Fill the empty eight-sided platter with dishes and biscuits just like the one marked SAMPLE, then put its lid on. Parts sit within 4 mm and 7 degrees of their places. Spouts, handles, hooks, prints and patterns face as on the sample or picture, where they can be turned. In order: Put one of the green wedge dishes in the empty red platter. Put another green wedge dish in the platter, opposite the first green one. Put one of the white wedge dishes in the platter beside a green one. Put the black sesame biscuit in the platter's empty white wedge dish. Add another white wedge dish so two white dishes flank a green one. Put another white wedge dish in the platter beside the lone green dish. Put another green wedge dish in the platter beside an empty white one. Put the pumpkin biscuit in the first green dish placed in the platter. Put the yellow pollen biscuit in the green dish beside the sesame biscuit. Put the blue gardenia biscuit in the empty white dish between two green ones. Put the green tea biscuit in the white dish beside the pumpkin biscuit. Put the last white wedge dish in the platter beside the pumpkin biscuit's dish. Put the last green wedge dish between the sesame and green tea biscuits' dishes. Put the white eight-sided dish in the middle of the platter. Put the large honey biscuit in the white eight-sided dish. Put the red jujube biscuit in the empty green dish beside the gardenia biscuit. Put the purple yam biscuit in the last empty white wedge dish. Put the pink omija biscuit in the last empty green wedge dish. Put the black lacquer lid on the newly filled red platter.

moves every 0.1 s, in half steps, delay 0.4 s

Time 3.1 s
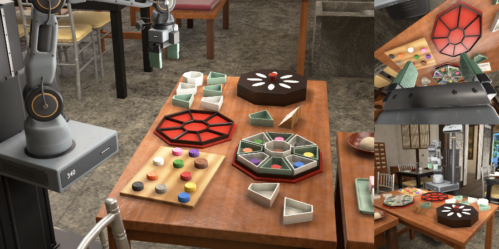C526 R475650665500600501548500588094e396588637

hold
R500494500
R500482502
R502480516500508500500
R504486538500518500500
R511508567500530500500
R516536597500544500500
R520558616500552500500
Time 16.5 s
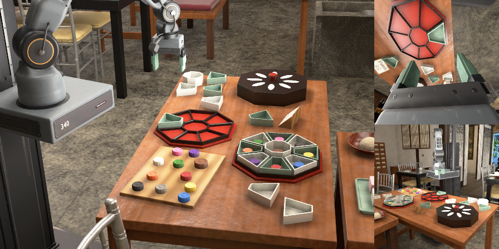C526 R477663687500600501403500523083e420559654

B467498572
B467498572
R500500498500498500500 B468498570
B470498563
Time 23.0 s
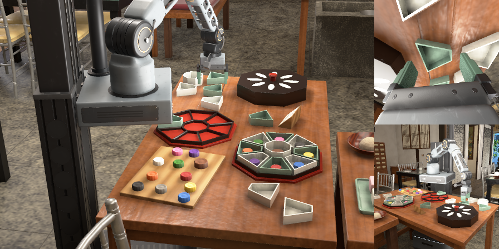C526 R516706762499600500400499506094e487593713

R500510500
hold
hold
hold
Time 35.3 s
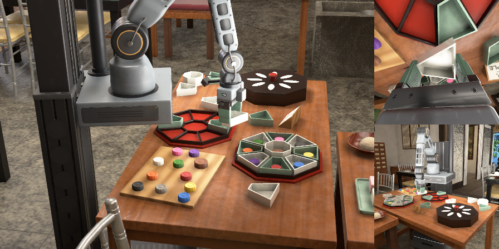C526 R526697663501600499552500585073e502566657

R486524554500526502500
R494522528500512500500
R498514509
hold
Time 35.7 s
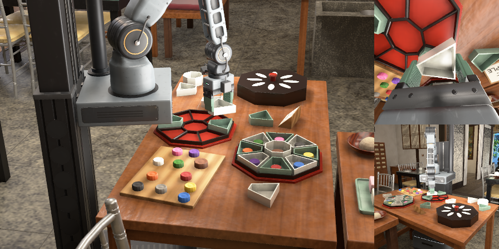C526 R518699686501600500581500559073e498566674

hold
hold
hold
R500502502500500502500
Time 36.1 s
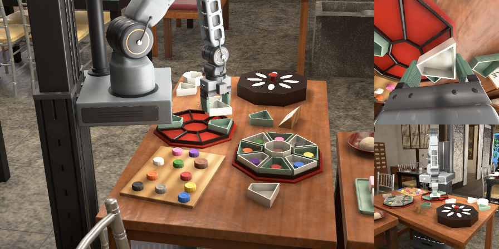C526 R517702691500600500586500551073e499570680

R499508504
R498520502
R500530502
R500534500502500500500
R500532500502500500510
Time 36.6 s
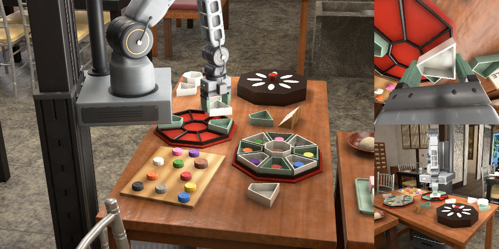C526 R517703692500600500586500551073e499570680

R500524500
R500512500
R500504500
hold
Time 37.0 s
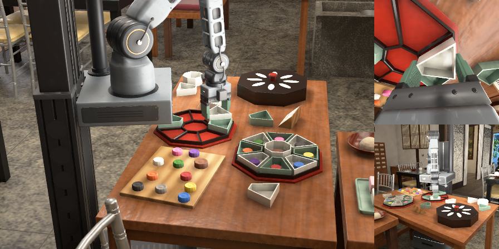C526 R517709692500600500586500551073e503575683

hold
hold
hold
hold
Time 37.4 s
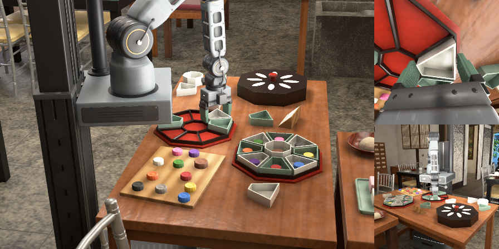C526 R517712692500600501586500551083e505578684

R500490500
R500476498
R498454492
R497438478
R495444450
R494460419498500500462
R496480392
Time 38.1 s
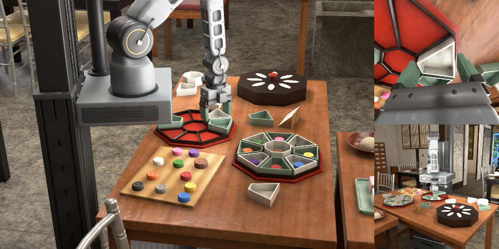C526 R517709692500600501586500552083e503576683

R501494377
R504500370
R504500370
R500500371500500502500
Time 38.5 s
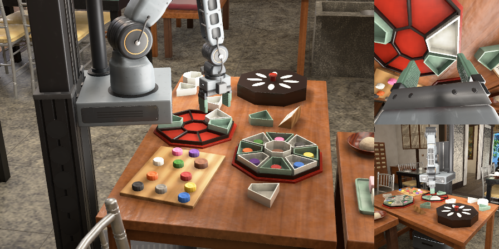C526 R516698681500600500586500552083e497566672

R493502368502498502500
R484502374507498505500
R474502383510500508500
R460502386517500513500
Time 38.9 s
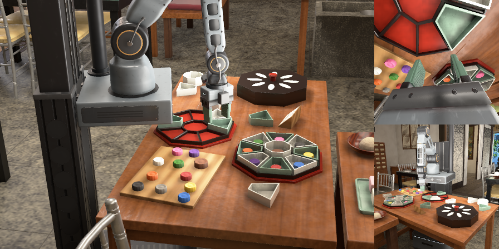C526 R516697655500600500586500551053e500564653

R444500388524500515500
R429500395529500518500
R416500402529500520500
R403500413532500522500
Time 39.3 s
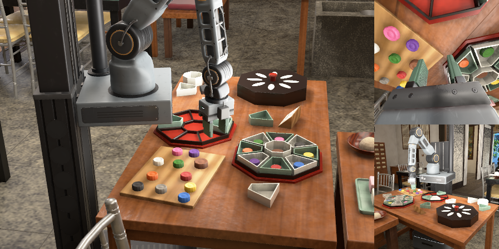C526 R514697628496600506585500552045e497564632

R395498423532500522500
R387496433532500522500
R382498442532498522500
R385500452529498520500
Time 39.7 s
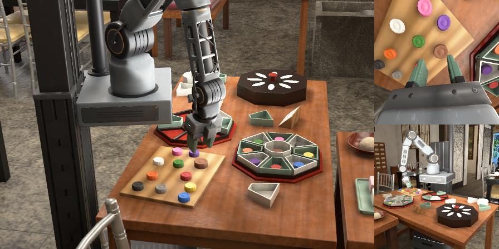C526 R499697606484595526585500552045e488568612

R390504459525500519500
R413514470520500514500
R443526482512498510500
R472524492505498505500
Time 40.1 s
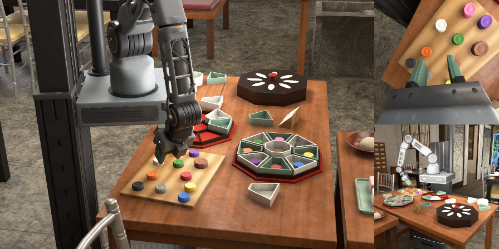C526 R476696591471583548585499552045e476576596

R489514496
hold
R500502500
hold
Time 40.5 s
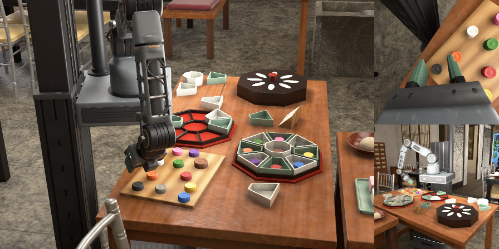C526 R457698584464572560585500552045e467584586

hold
hold
R502504498
R503508497502500500500
R503518497
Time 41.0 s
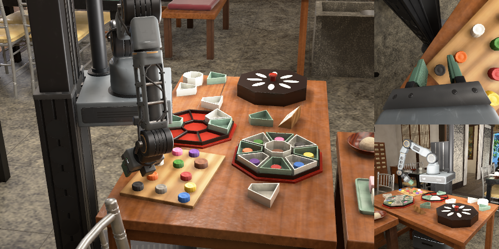C526 R456700584463571560585500552045e467586585

R502528500500500500497
R500532500
R500530500
R500522500
R500512500
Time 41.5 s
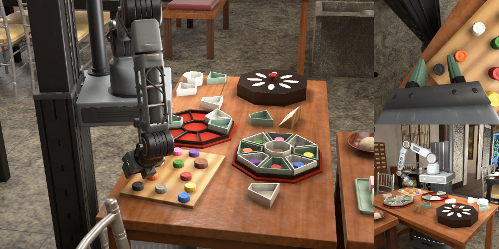C526 R456702583463571560585500553045e467588584

R500504500500500500497
hold
R500500500500500500497
hold
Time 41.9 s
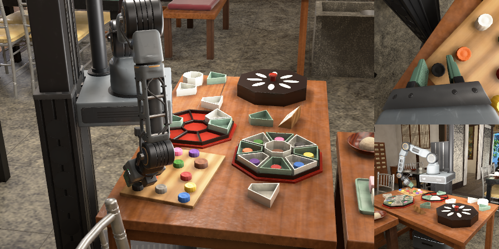C526 R457708583463571560585500552042e468593581

R500500500500500500497
hold
R500498500500500500497
R500490500
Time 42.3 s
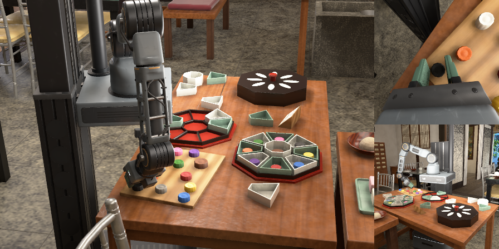C526 R457709583463571560585500552036e468594581

R502478502
R512456510
R527440521
R554448539
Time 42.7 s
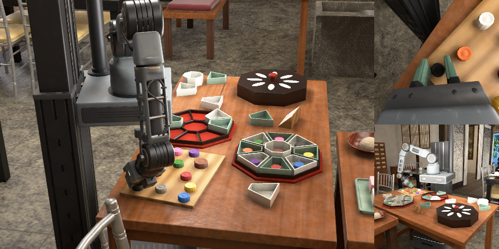C526 R457709583463571560585500552033e468594581

R578468556
R594484571
R598494580
R597500587
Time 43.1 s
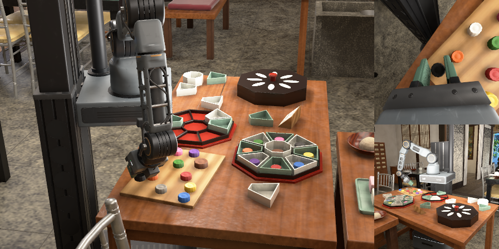C526 R459700585463571560585500553032e469586586

R594502592
R586502598
R579500605
R567500608
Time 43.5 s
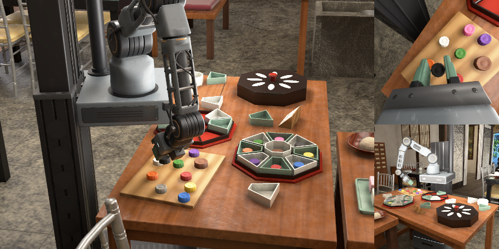C526 R478696600462571560585500553032e482580595

R559502616
R548502620
R541500626
R530500626
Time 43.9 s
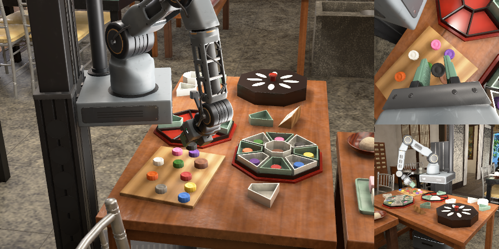C526 R496696621462571560585501553032e497579607

R527500627
R527500627
R527500627
R526502623
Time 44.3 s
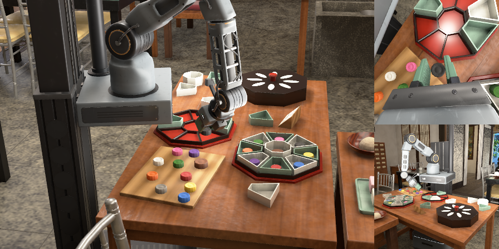C526 R507696647462571560585501553032e508578625

R526506617
R523516591
R518526564
R511524532
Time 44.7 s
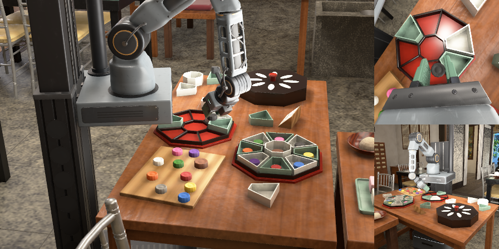C526 R512696674462571560585501553032e513577645

R505514511
R500506502
hold
hold
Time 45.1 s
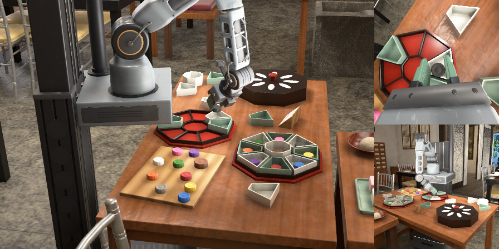C526 R516699694462571560585501553032e515581661

hold
hold
R498502500500502500500
R496504499
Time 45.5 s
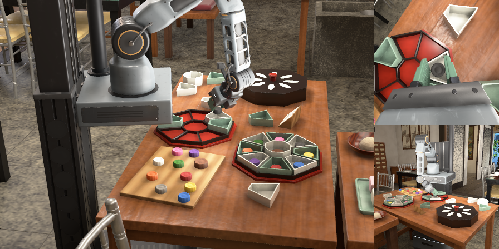C526 R517701696463571560585500552032e516583662

R498510498500502498500
R500516498
R500522500
R500524500
R500524500
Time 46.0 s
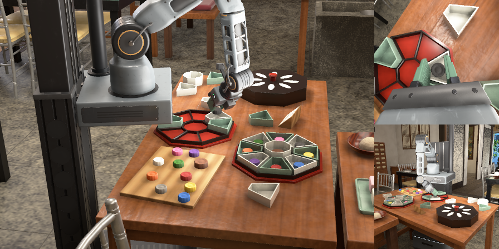C526 R516701696463571561586500552032e516583662

R502518502500500500503
R502512502
R502506502
hold
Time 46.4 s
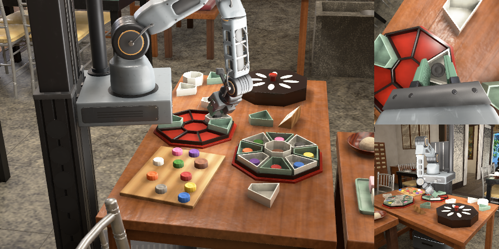C526 R516706695464571561586500551032e518587662

hold
hold
hold
R500502500
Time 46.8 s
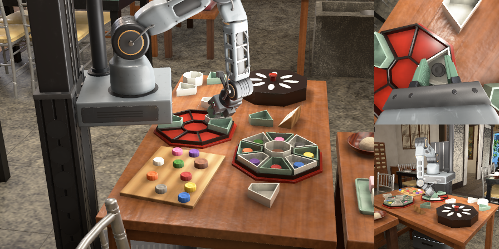C526 R516709696464571561586500551035e520589662

R498500498
R497492497
R501478494
R507456476498506498500
R512442452493512495540
R521452419486518493540
R529474393482524492540
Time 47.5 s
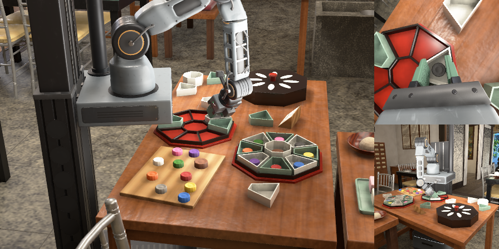C526 R516707695464571561586500551035e520589662

R534492380478526493540
R533500374476528493540
R534504369476530493540
R535504371476528495538
